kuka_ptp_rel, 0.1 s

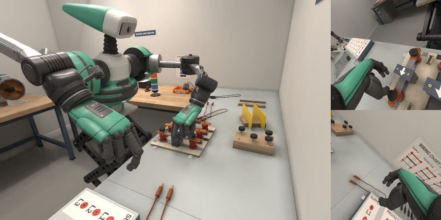R joints 24 131 -25 117 -50 31 172, 458 -412 992, 0 1 -100, 99 16 0, 40, tips 15 19 124, 24 74 125, 6 74 126, -10 41 66, -22 39 60. L joints 98 16 -94 80 119 -68 -64, 460 -82 870, 3 4 -100, 51 86 5, 30, tips 6 -27 123, 24 -71 125, 6 -71 125, -10 -41 66, -21 -39 59. Torso joints 199. Base. Camera 701 -630 1216, -47 81 -36, 88 48 -6

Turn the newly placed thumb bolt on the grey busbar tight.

R: PTP_REL {A1 -0.30, A2 -0.11, A3 0.21, A4 -0.20, A5 -0.03, A6 0.03, A7 0.02}
R: GRIP(40.0)
L: PTP_REL {A1 -0.22, A2 0.72, A3 0.17, A4 -0.01, A5 -0.04, A6 -0.29, A7 -0.58}
L: GRIP(32.6)
L: SET_thumb({thumb_x 1.6, thumb_y 0.2, thumb_z 0.1})
